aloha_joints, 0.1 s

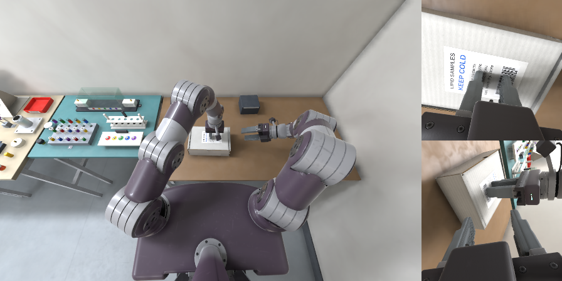R joints 32 32 74 45 -119 -77 -62, 433 -198 155, 20 89 -42, 10 41 91, 57. L joints -29 66 -7 91 0 30 27, 466 -38 89, 0 0 -100, -4 -100 0, 28. Torso joints 771. Base. Camera 7 -3 850, 49 -2 -87, -3 -100 0
[-0.508, 1.159, -0.127, 1.590, -0.002, 0.519, 0.467, 0.30, 0.559, 0.566, 1.285, 0.793, -2.070, -1.344, -1.081, 0.60, 0.771, 0.000, 0.000, 0.000]

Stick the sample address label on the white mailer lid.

[-0.505, 1.151, -0.126, 1.595, 0.003, 0.526, 0.458, 0.30, 0.559, 0.566, 1.284, 0.792, -2.070, -1.345, -1.078, 0.60, 0.771, 0.000, 0.000, 0.000]
